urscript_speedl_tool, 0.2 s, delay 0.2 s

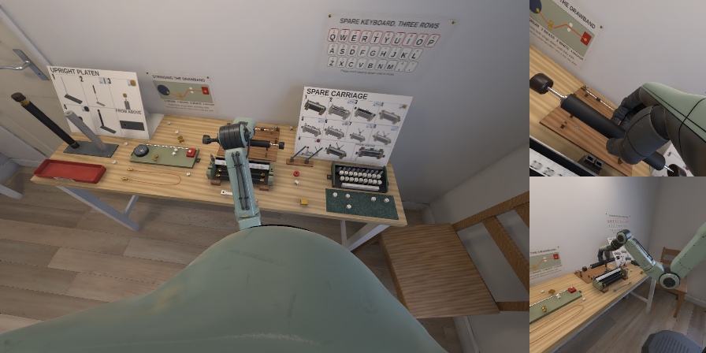R -88 622 572, 2 98 20, 13 -20 97, 22, tips 19 36 148, 30 76 150, 8 77 149, -14 51 67. Base. Camera 758, 0 84 54, 100 0 0

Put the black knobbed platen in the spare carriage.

speedl(in_tool([-0.002, -0.213, 0.031, -0.03, 0.00, -0.01]), a=5)
rq_move(240)
set_thumb([0.000, 0.000, 0.000])
set_index([0.000, 0.000, 0.000])
set_middle([0.000, 0.000, 0.000])
set_ring([0.000, 0.000, 0.000])
set_base([0.000, 0.000, 0.00])
